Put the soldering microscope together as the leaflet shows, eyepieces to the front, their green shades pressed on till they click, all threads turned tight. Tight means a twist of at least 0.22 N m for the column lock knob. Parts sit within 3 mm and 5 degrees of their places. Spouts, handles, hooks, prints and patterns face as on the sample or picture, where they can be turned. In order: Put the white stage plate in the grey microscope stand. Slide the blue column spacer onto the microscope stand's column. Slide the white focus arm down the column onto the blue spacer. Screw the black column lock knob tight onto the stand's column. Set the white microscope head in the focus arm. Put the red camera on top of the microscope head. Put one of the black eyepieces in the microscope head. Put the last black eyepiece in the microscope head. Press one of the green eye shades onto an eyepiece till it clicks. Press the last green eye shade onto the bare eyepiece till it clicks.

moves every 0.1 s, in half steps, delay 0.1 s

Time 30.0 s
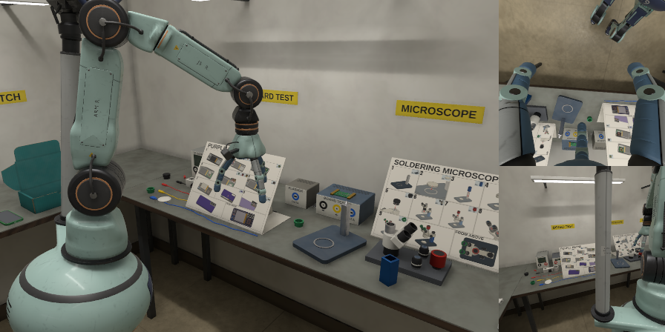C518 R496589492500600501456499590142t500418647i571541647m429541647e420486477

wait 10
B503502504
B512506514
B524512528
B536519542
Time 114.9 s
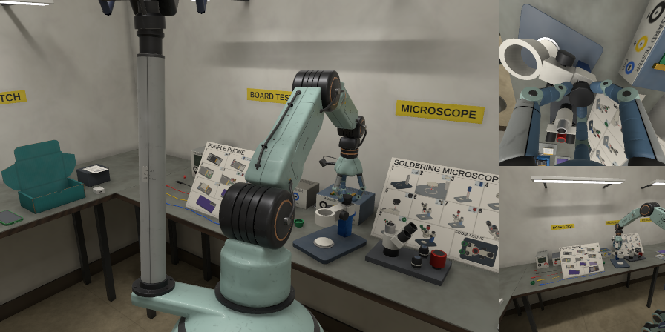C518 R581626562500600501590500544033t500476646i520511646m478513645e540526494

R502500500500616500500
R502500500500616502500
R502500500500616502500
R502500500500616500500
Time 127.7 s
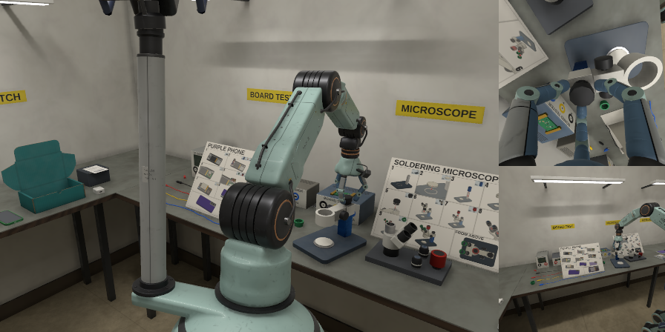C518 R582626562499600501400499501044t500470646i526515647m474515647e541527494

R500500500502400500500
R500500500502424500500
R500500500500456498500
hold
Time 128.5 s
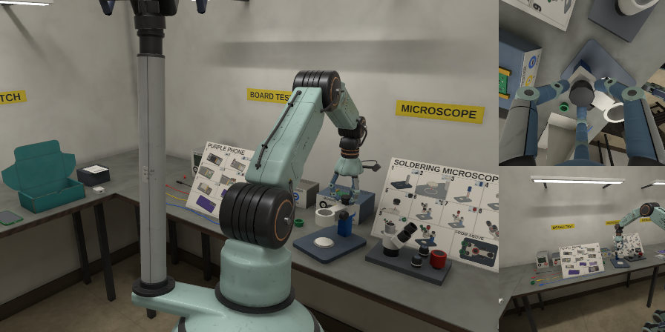C518 R582626562499600501430500428044t500470646i526515647m474515647e541526494

hold
Rt500504500i496498500m505497500
Rt500504500i496497500m501500499
Rt500499500i498499500
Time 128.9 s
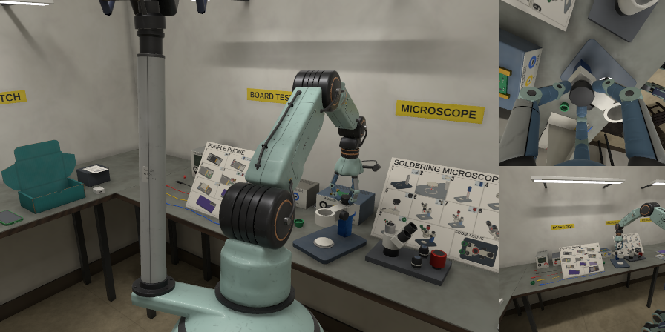C518 R582626562499600501430500428037t500474647i523513647m477513647e541526494

Rt500505498i493496497m509495496
Rt500510496i487493494m516491494
Rt500511496i487492493m516491493
R500500500500504500500i487493494m515492494
R500500500500530500500
R500500500500560500500
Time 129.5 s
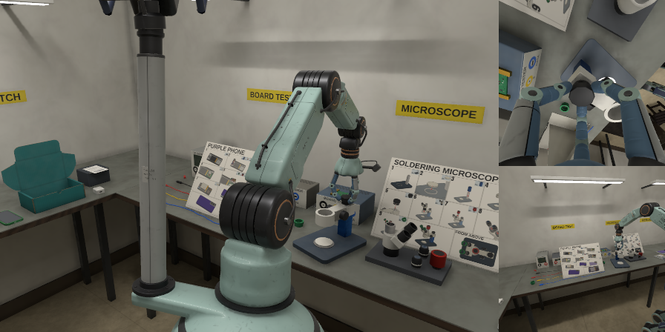C518 R581626562499600501424500435034t500475646i522512646m478512646e541526494

R502500500500588500500
R502500500500608500500
R500500500500618502500t500510496i486493494m515490493
R500500500500620502500t500512495i484492492m517489492
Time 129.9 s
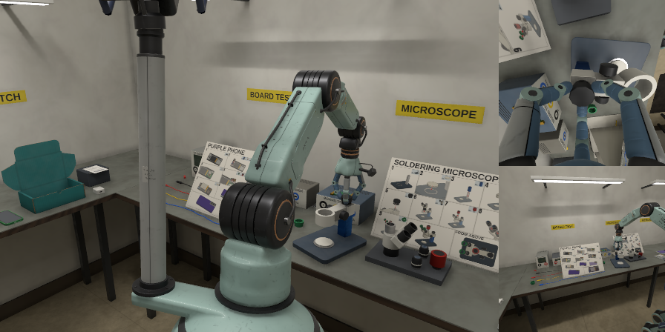C518 R582626562500600501400500494034t500475646i522512646m479513646e541526494

R502500500500618500500t500513495i482491491m518488491
R500500500498618500500t500514494i481490490m519488490
R500500500498618502500
R500500500500620502500
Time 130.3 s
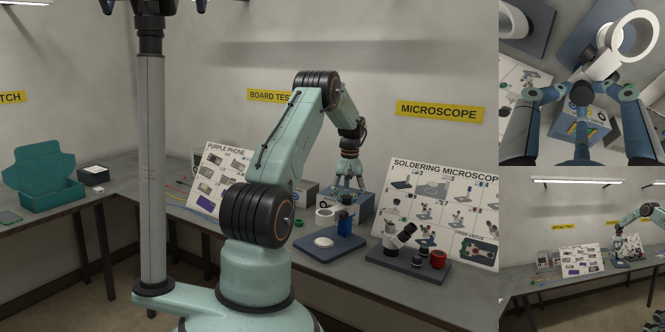C518 R582627562499600501432499574034t500475646i522512646m479512646e541527494

R500500500500620500500
R500500500500618500500
R500500500500618500500
R500500500500622502500
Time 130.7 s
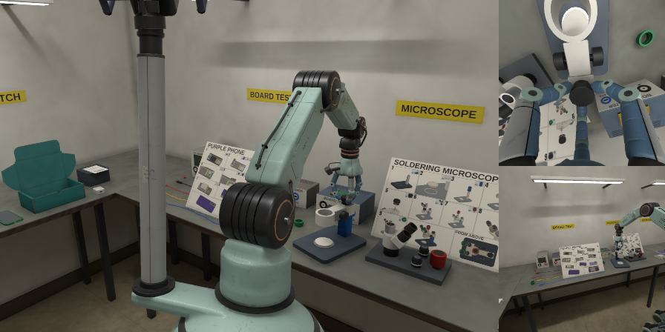C518 R582627562500600501526499597034t500475646i522512646m479512646e541526494

R500500500500620502500
R500500500500620500500
R500500500500620500500
R500500500500620502500
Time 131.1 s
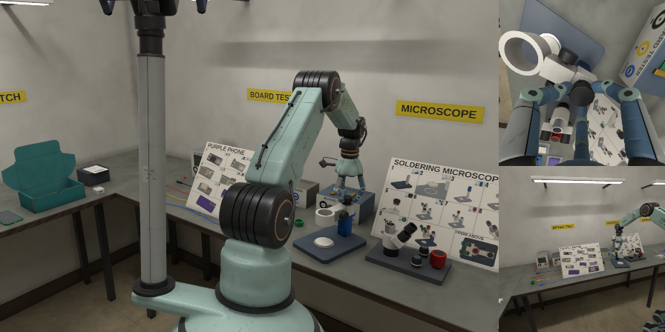C518 R582627562500600501587500550034t500475646i522512646m479512646e541527494

R502500500500618502500
R500500500500620500500
R500500500500620500500i480491491m518488491
R500500500500620500500
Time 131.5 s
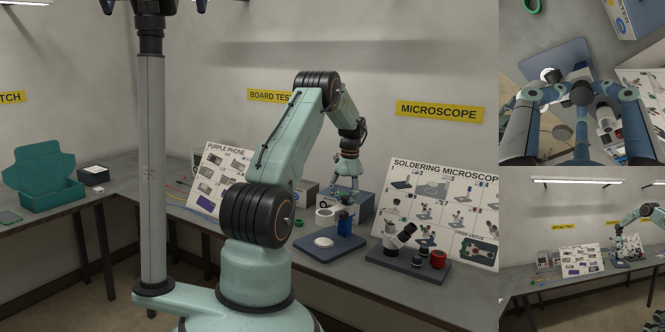C518 R582627562499600501593501464034t500475646i522512646m479512646e541527494

R500500500500618500500
R500500500500618500500
R500500500500620500500
R500500500500616500500
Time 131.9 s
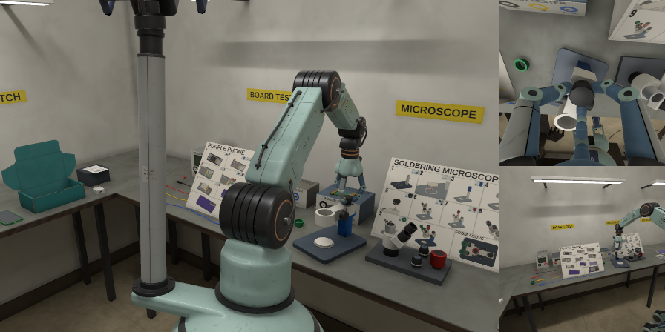C518 R582627562499600501531501405034t500475646i521512646m478512646e541527494

R500500500500600500500
R500500500500578500500
R500500500500542500500
R500500500500516500500t500509496i486494494m513491494
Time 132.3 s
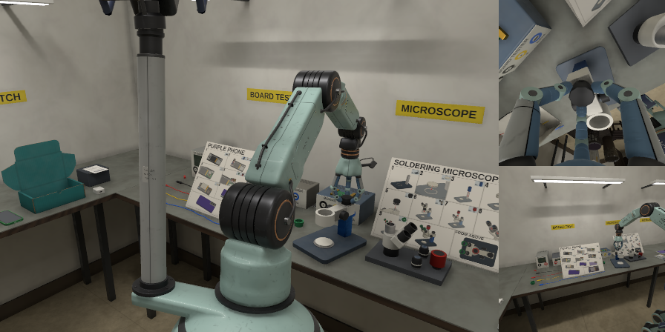C518 R582627562499600501466501406034t500475646i521512646m478512646e541527494

hold
hold
R500500502500498500500t500508497i490496496m510493496
Rt500503499i496498499m504498499
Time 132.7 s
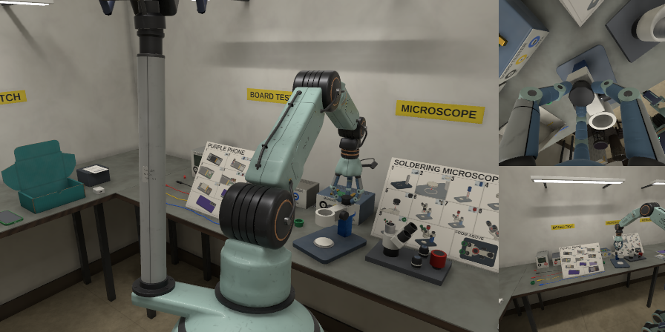C518 R582627562499600501463501407034t500475646i521512646m478512646e541527494

Rt500499500i501500500m499501500
R500500500500494500500t500497500i503501500m498501500
R500500500500470500500t500496500i503501500m497501500
R500500500500442500500m498501500
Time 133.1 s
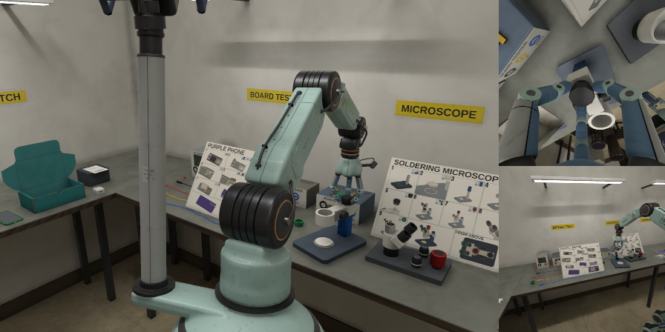C518 R581627562499600501472501404040t500472646i524514646m476513647e541527494

R500500500500412500500t500499500
R500500500500392500500i501501500m499501500
R502500500502382500500t500500501i501501500m499501500
R502500500502380500500t500499501i501501500m499501500
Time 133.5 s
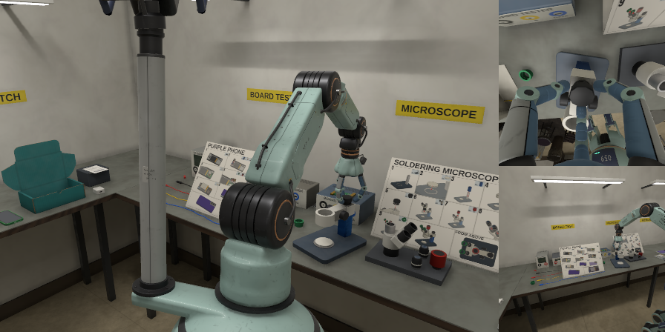C518 R582627562499600501545501411043t500471646i525515647m474514647e541527494

R500500500500380498500
R500500500500380498500m500501500
R500500500500380500500
R500500500500380500500
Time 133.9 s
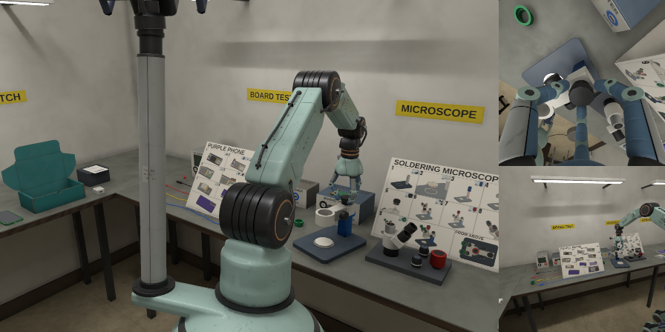C518 R582627562500600501598501479044t500470647i526515647m474515647e541527494

R500500500500380500500
R500500500500380500500
R500500500500382500500
R500500500500380500500
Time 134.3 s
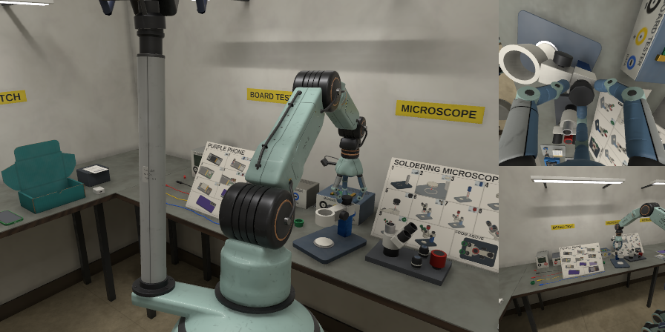C518 R582627562499600501584500554044t500470647i526515647m474515647e541527494

R500500500500382500500
R500500500500382500500
R500500500500380500500
R500500500500380498500
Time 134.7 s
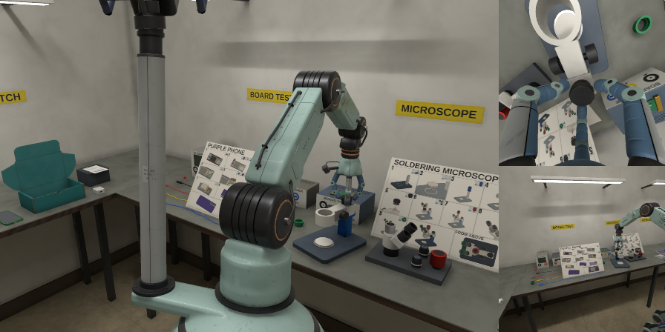C518 R582627562499600501510499599044t500470647i526515647m474515647e541527494

R500500500502382498500
R500500500500382500500
R500500500500380500500
R500502500500382500500
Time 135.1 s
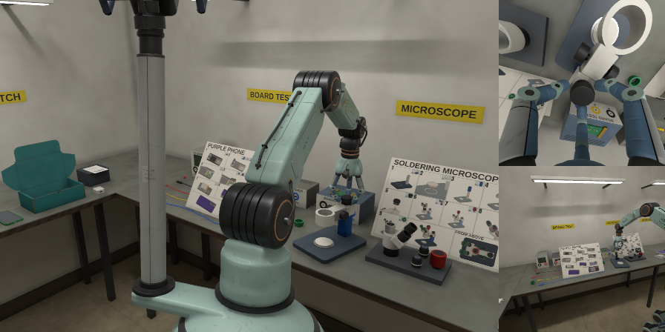C518 R582627562499600501429499570044t500470647i526515647m474515647e541527494

R500500500500382500500
R500500500500380498500
R500500500502380498500
R500500500500384500500
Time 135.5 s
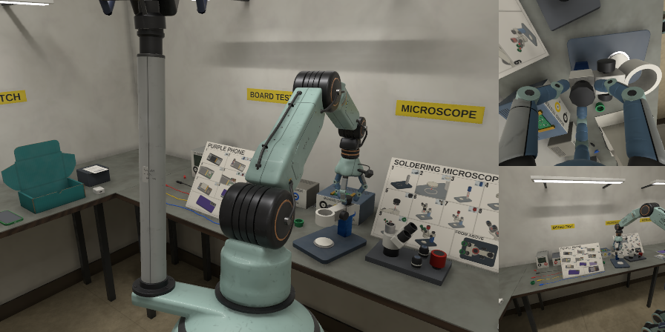C518 R582627562500600501401500489044t500470647i526515647m474515647e541527495

R500500500500400500500
R500500500500422500500
R500498500500456500500
R500500500
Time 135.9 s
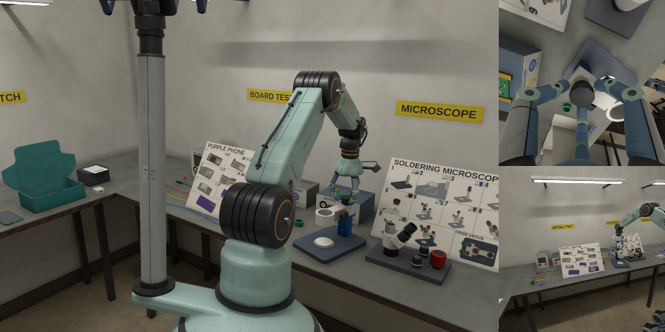C518 R582627562499600501429500430044t500470647i526515647m474515647e541527495

hold
hold
Rt500506500i496497500m505497500
hold
Rt500506500i496497500m505497500
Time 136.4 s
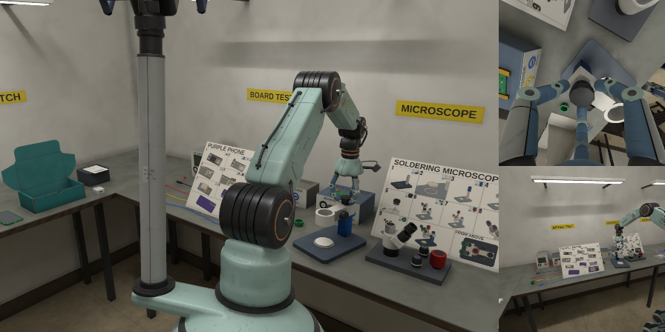C518 R582627562499600501430500429043t500471647i525515647m475515647e541527495

Rt500501500i495498500m501499500
Rt500504498i495498498m506497497
Rt500510496i488494495m513492494
Rt500513495i486492493m515491493
hold
R500500500500504500500
R500500500500528500500
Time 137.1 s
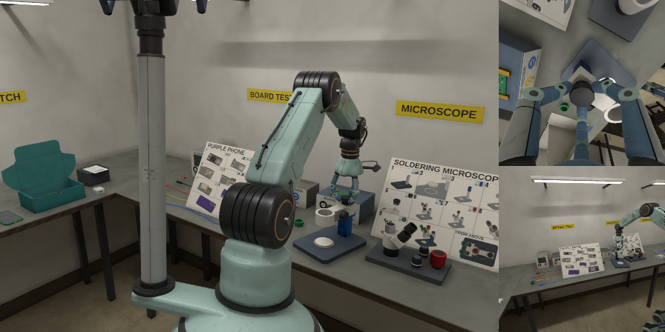C518 R582627562499600501430500429034t500475647i522512646m478513647e541527495

R500500500500560500500i487493494
R500500500500590500500
R500500500500608500500
R500500500500616500500i486492493m515490493
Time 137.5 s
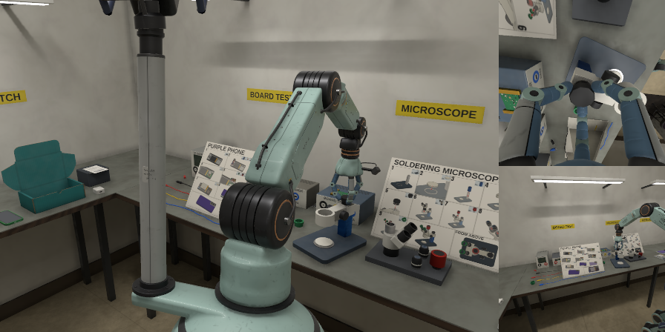C518 R582627562499600501407500462034t500476647i522512646m478513647e541527495

R500500500500618500500t500513495i484491493m516489492
R500500500500620502500t500515494i482490491m518488491
R500500500500620502500t500515493i481490490m519487490
R500500500500620500500m518487490
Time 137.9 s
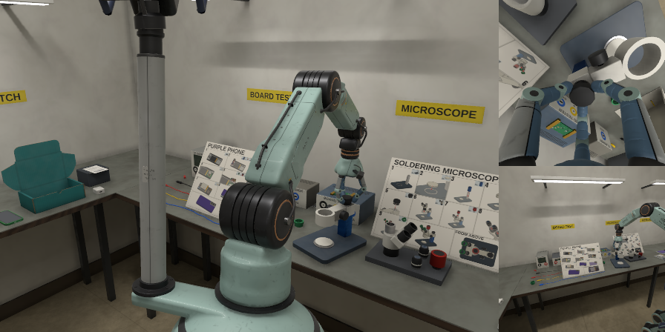C518 R582627562499600501418499557034t500476647i522512646m479513646e541527494

R500500500498620500500i480491490
R500498502500620502500
R500498502500620502500
R500500500500620500500
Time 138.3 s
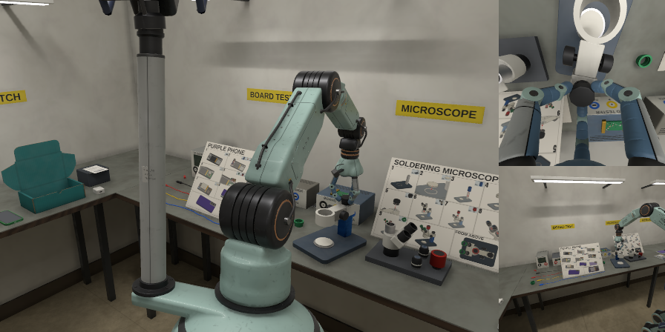C518 R582627562499600501481499598034t500476646i522512646m479513646e541527495

R500500500500618500500
R500498500500618500500
R502498500500620502500
R502500500500620502500
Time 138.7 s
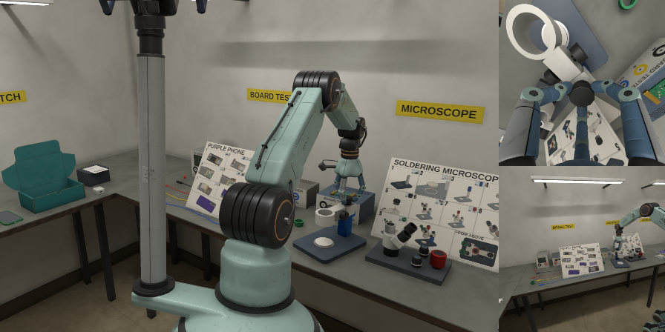C518 R581627562500600501565500576034t500476646i522512646m479513646e541527495

R502500500500620500500
R502498500500620500500
R500498500500620500500
R500500500500618500500
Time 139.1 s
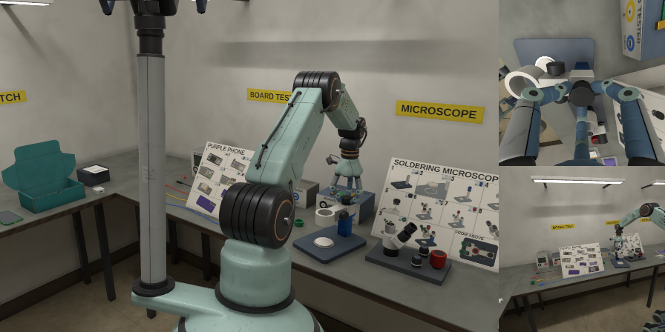C518 R581627562499600501600501497034t500475646i522512646m479513646e541527495

R502500500500620500500
R502498500500620500500
R500498500500620500500
R500500500500620500500
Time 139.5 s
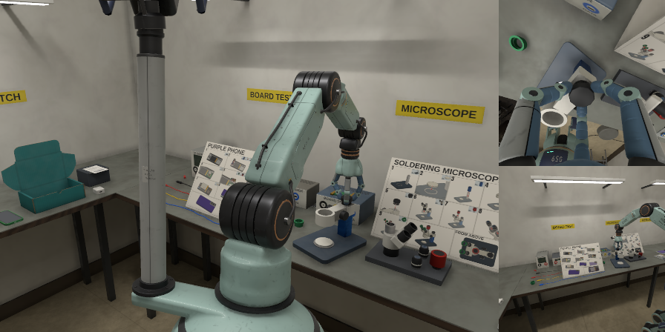C518 R582627562499600501561501420034t500475646i522511646m479512646e541527495

R500500500500616500500
R500498500500598500500
R500498500500578500500
R500500500500544500500t500513495i483494493m515488493
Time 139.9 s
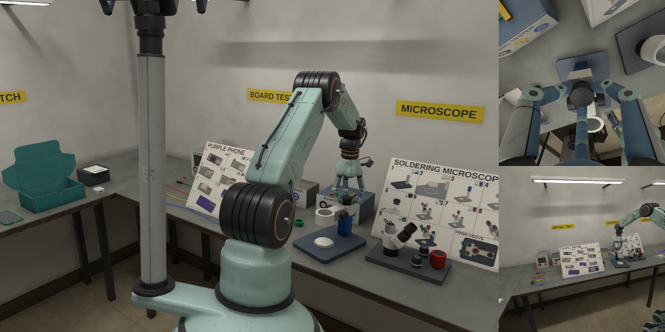C518 R582627562499600501482501402034t500475646i522512646m479513646e541527495

R500498500500516500500t500511496i486495494m512490494
hold
R500500500t500513495i484494493m514489493
Rt500510496i487495495m512491494
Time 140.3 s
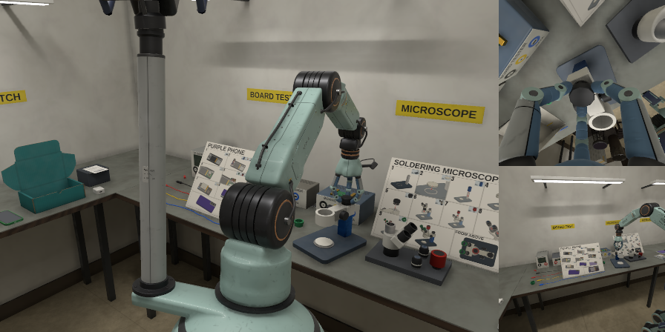C518 R582627562499600501463501407034t500475646i522512646m478512647e541527495

Rt500503499i496498499m504497499
Rt500499500i501500500m499501500
Rt500497500i503501500m497502500
R500500500500494500500t500496500i503502500m497502500
R500500500500470500500
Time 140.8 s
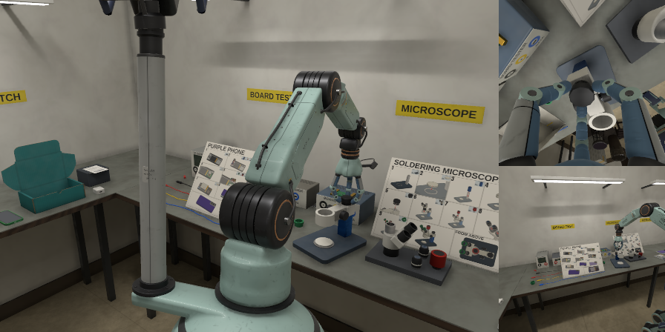C518 R582627562499600501464501407039t500473647i524513646m476514647e541527495

R500500500500444500500m498501500
R500500500500416500500t500499500i501501500
R500500500500396500500i501501500
R500500500502388500500
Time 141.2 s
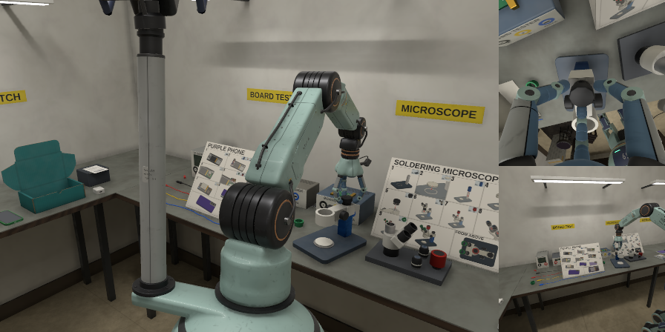C518 R582627562499600501512501401044t500470647i525515647m474515647e541527495

R500500500502384500500
R500500500500384498500
R500500500500384498500
R500500500500386500500
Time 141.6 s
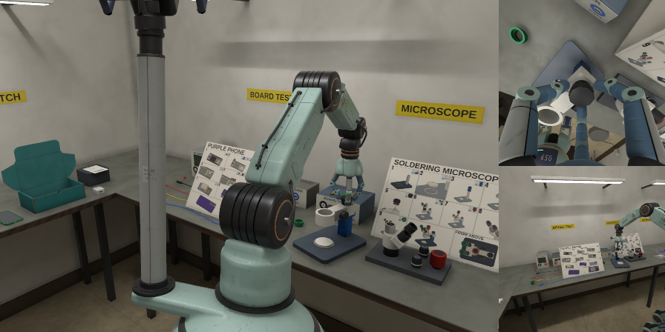C518 R582627562500600501583501445045t500470647i526515647m474515647e541527495

R500500500500386500500
R500500500500384500500
R500500500500384500500
R500500500500386500500
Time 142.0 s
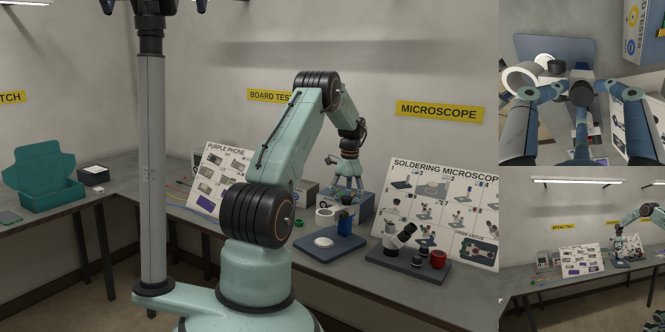C518 R582627562499600501596500526045t500470647i526515647m474515647e541527495

R500500500500384500500
R500500500500384500500
R502500500500386500500
R502500500500386500500
